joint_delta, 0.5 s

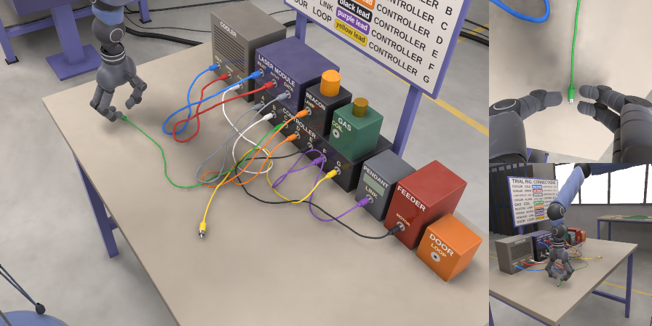R joints 87 15 -124 100 -51 -8 -6, 658 32 34, 1 9 -100, -100 3 0, 25, tips 0 -24 159, 15 23 160, -15 23 160. Torso joints 869. Base. Camera 93 -925 874, 53 47 -70, 66 -75 0

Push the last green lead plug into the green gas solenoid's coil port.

R495499498494504499492501t500500500i500500500m500500500 B500500500
